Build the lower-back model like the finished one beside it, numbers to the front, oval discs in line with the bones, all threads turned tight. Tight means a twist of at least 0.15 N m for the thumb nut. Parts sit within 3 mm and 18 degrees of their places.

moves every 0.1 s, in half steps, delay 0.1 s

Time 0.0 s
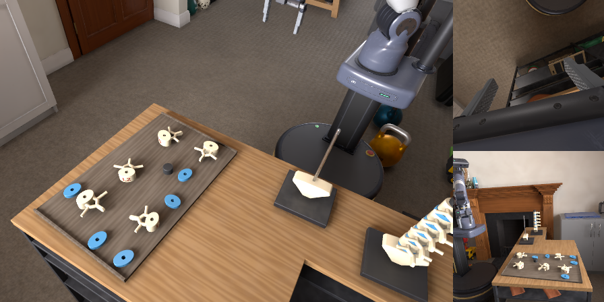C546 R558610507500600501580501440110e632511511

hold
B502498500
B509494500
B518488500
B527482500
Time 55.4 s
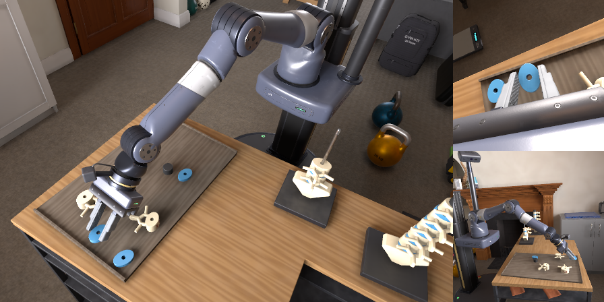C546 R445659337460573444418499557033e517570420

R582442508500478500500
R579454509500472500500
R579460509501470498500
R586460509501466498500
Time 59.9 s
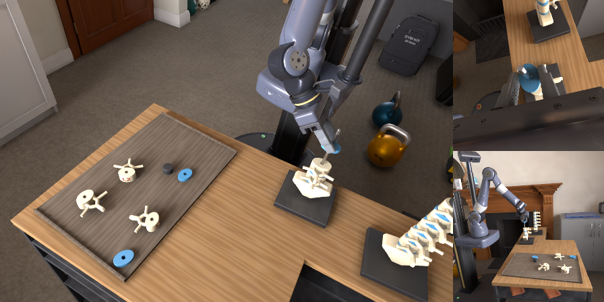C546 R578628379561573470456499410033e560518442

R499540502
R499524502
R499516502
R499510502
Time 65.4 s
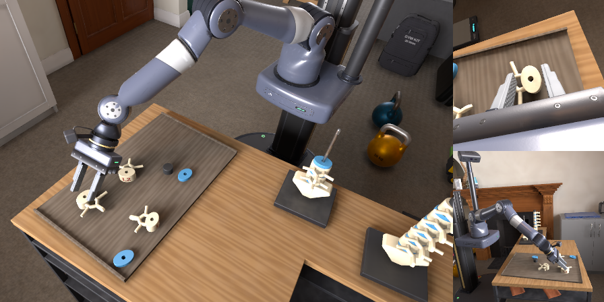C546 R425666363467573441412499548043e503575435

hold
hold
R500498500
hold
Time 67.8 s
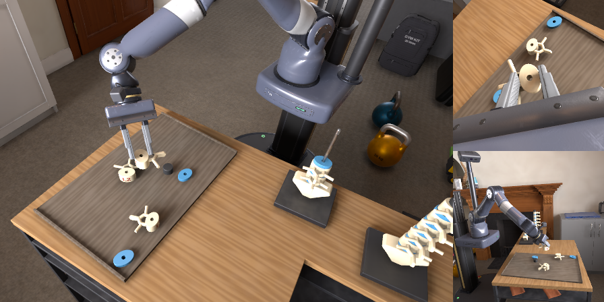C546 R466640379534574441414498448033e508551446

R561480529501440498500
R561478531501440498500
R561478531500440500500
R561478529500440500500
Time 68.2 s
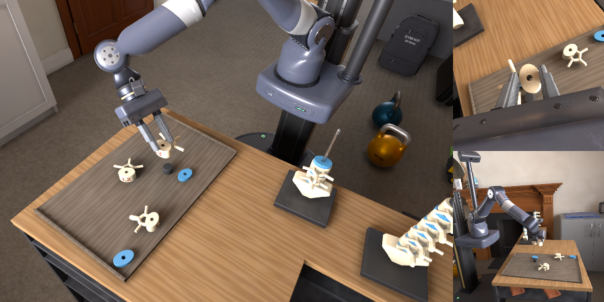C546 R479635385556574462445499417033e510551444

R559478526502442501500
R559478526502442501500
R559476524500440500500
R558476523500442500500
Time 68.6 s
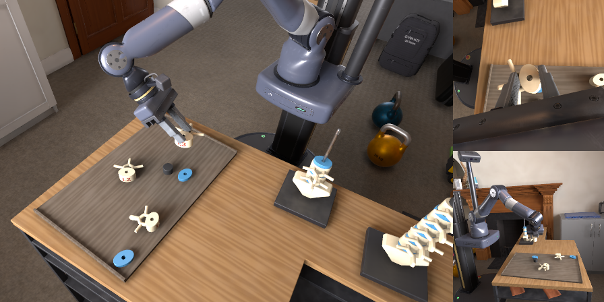C546 R491631390566574490486499401033e514549439

R556478522501444498500
R556478522501442498500
R555478520500440500500
R554476517500442500500
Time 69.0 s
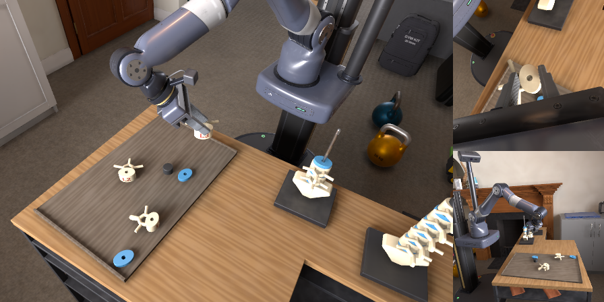C546 R503626394565574519529499404033e522545433

R553476514502442501500
R552478512502444501500
R551478509500442500500
R551478509500442500500
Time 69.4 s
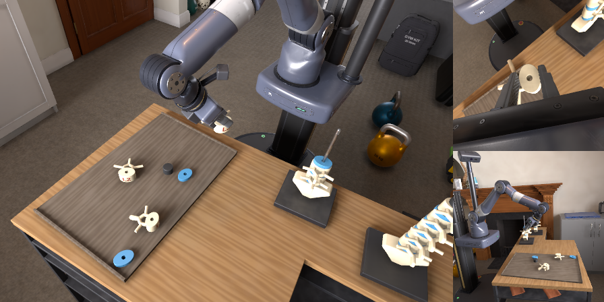C546 R514621397550574545567500426033e533540428

R550476507500442500500
R547476503500442500500
R546478500500444500500
R546478499500444500500
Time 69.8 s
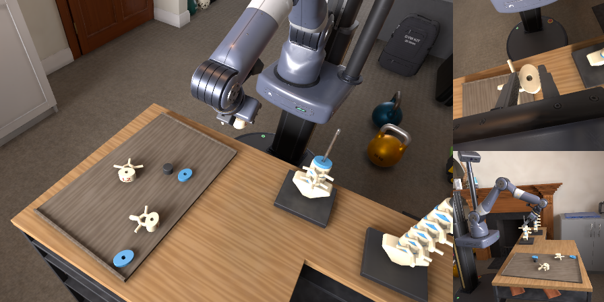C546 R525616397526574562592501461033e546534426

R545478496500444500500
R544478493500444500500
R545478491500444500500
R546478490500444500500
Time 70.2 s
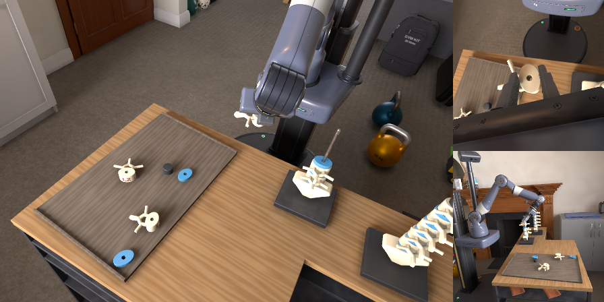C546 R535612395497574568600501504033e559529426

R545478487500442500500
R544478484500442500500
R545478483500442500500
R545478483500442500500
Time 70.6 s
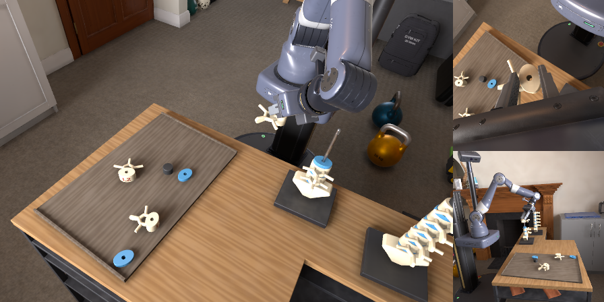C546 R545607391468573560589501546033e572524430

R547478482500444500500
R554478478500444500500
R568474475500444500500
R583472471500446500500
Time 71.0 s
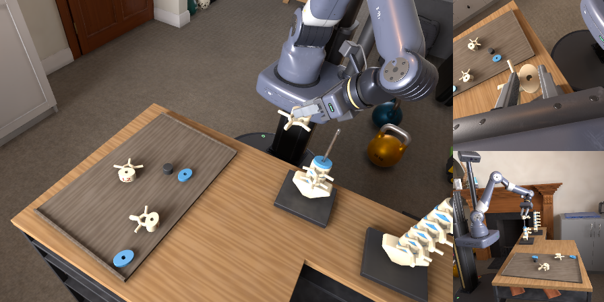C546 R557602386445573541561501579033e582520436

R590478470498462499500
R586484472498478499500
R555498485500492500500
R521510496500498500500
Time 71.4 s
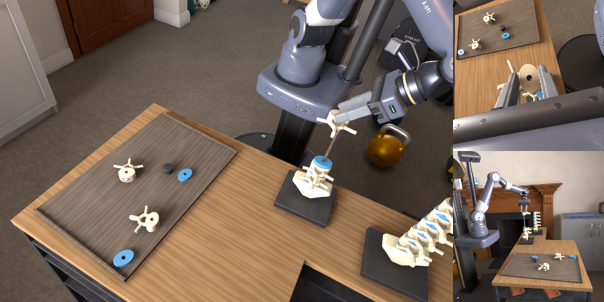C546 R574599380438573529544501590033e590521436

R502510501
hold
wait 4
R497498503
hold
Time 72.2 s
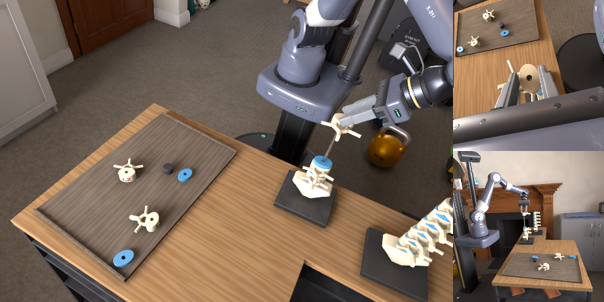C546 R575601380438573529544501590033e591521436

hold
hold
R499504502
R500506500
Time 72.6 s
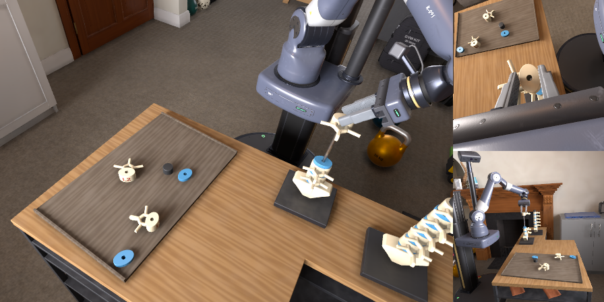C546 R574601380438573529544501590033e591521436

R500506500
R499506502
R498510504
R499516502
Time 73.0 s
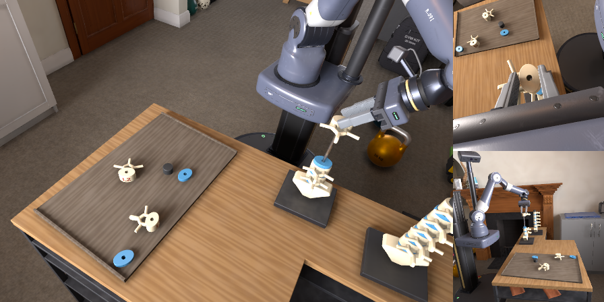C546 R575603380438573529544501590033e591522435

R499526502
R499538502
R499556502
R499568502
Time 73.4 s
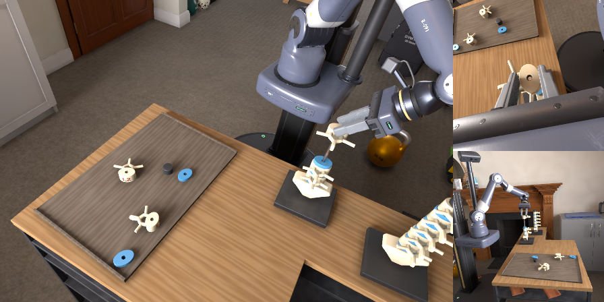C546 R575611380438573529544501590033e592524431

R499576502
R499570502
R499552502
R499532502
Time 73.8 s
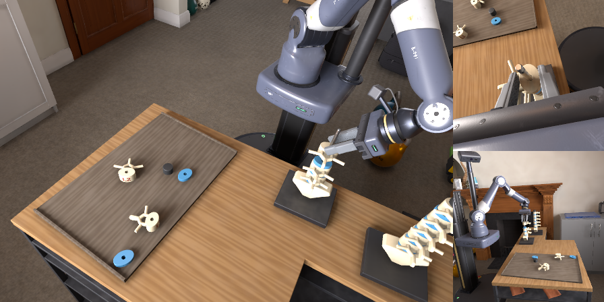C546 R575626380438573529544501590033e594530425

R499520502
R499512502
R499508502
R499504502
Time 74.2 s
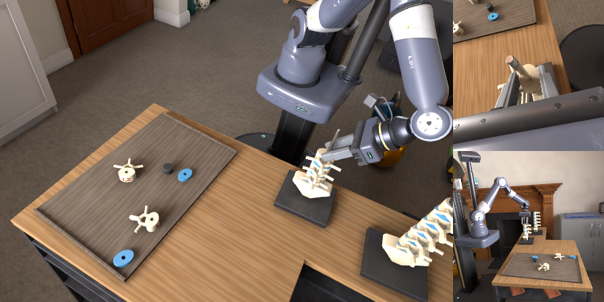C546 R575630380438573529544501590033e594531423

hold
hold
R499502502500500500510
hold
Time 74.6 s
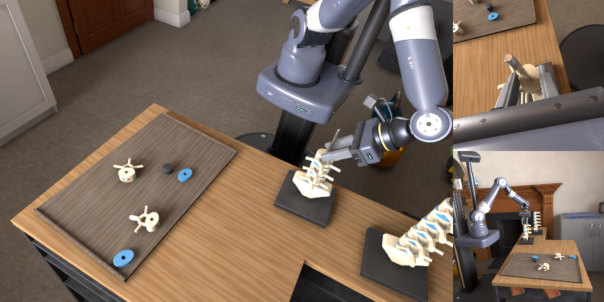C546 R575630380438573529544501590037e594532423

hold
hold
R507486499
R519468491
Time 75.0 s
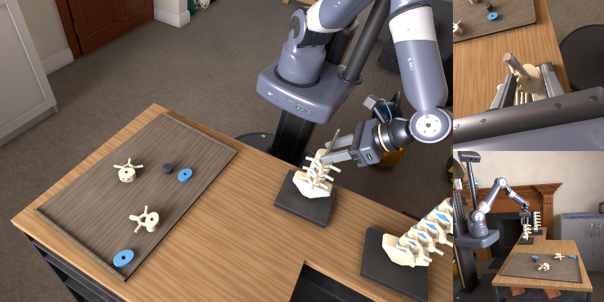C546 R575630379438573529544501590043e594532423

R514454493501500498518
R487450505
R450452519499502497500
R417456535497506497500
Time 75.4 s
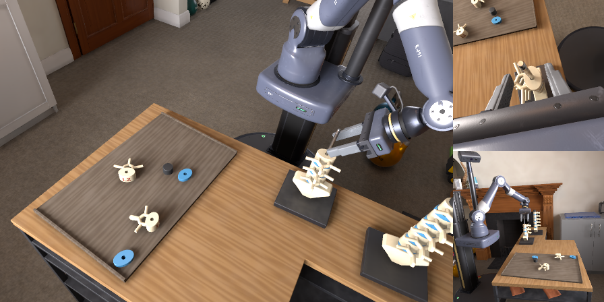C546 R573620380439574530544500590061e592527428

R395464546497508497500
R386474546498508495500
R384488541496508494500
R382504535496508494500
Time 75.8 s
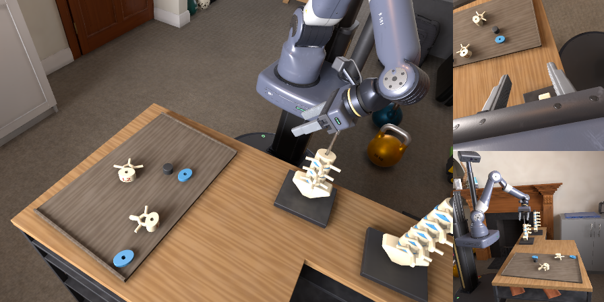C546 R549614389444577532550500587061e579519438

R381522528496508494500
R382538520496510494500
R390552511495510496500
R396562502495508496500
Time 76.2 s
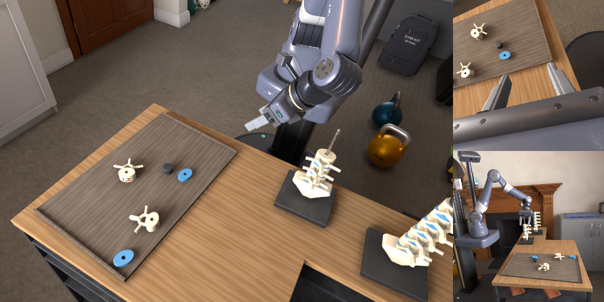C546 R524622394450580533556500583061e567520437

R399572497495506496500
R402580494495508496500
R408582490495508496500
R411584489495508496500
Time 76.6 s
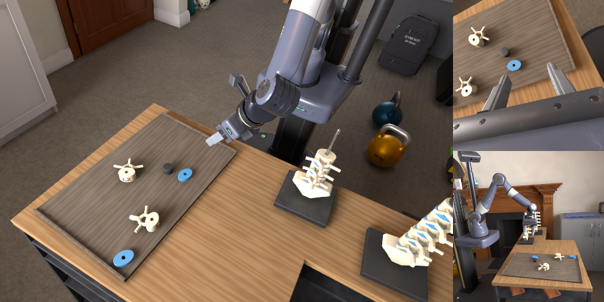C546 R502638393455583534561500579061e553530427

R418584492497506497500
R426584494497502497500
R446570494
R471552496
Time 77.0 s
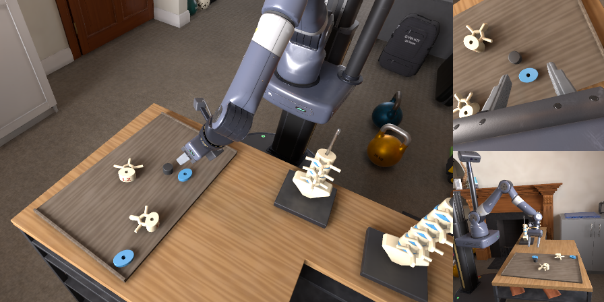C546 R487656391459585534563499578061e540544420

R492528499499500502500
R500510500
hold
hold
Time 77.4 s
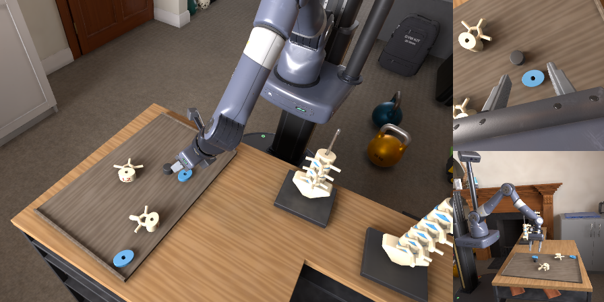C546 R486659391458584534563500578061e539547418

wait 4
R501498503
hold
hold
R502520501
R502540501
R502548501
